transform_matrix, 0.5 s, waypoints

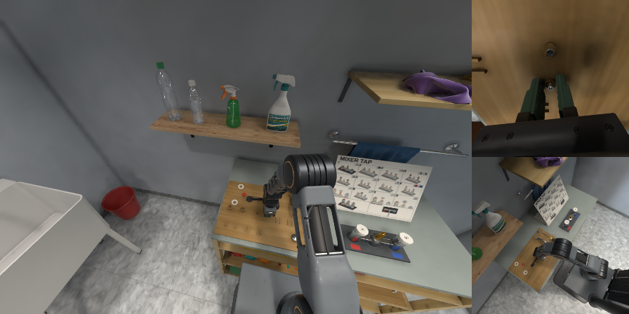R 460 113 32, 0 0 -100, 98 18 0, 20. Base. Camera 21 184 808, 72 16 -68, 21 -98 0
matrix: -0.182 0.983 -0.003 0.460 0.983 0.182 -0.001 0.113 -0.001 -0.003 -1.000 0.032; gripper: 0.020
base: 0.000 0.000 0.000

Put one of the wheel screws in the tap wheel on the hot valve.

matrix: -0.174 0.985 -0.007 0.461 0.985 0.174 -0.002 0.113 -0.001 -0.008 -1.000 0.032; gripper: 0.000
base: 0.000 0.000 -0.001
